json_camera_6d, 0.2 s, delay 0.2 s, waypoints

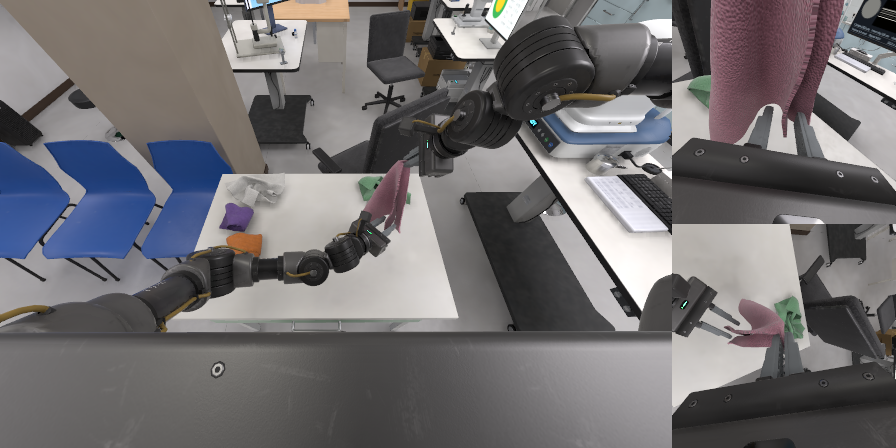R 178 -152 541, -21 1 98, -1 -100 1, 4. L 159 0 697, 69 -37 62, 68 62 -39, 30. Base. Camera 1543, 0 -53 -85
{"right": {"position": [0.178, -0.152, 0.541], "rotation": [-0.977, 0.006, -0.213, -0.009, -1.000, 0.013], "gripper": 0.004}, "left": {"position": [0.159, 0.000, 0.697], "rotation": [0.241, -0.693, -0.679, 0.684, 0.618, -0.388], "gripper": 0.030}, "base": [0.000, 0.000, 0.000]}

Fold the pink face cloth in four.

{"right": {"position": [0.178, -0.152, 0.541], "rotation": [-0.977, 0.004, -0.213, -0.007, -1.000, 0.011], "gripper": 0.000}, "left": {"position": [0.158, 0.000, 0.697], "rotation": [0.238, -0.703, -0.670, 0.695, 0.605, -0.388], "gripper": 0.000}, "base": [0.001, 0.000, -0.001]}
